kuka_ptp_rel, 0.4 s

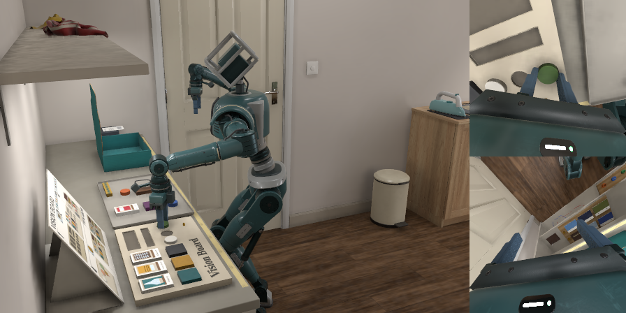R joints 125 88 -92 128 113 -115 45, 280 -360 204, 0 0 -100, 0 100 0, 110. L joints 69 108 -79 93 -84 81 -19, 263 624 37, 0 0 -100, -9 -100 0, 38. Torso joints 327. Base. Camera -95 2038 767, 7 -94 -33, -100 -7 -2

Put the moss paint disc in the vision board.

L: PTP_REL {A1 -0.05, A2 -0.05, A3 -0.17, A4 -0.05, A5 0.04, A6 -0.23, A7 -0.02}
L: GRIP(52.8)
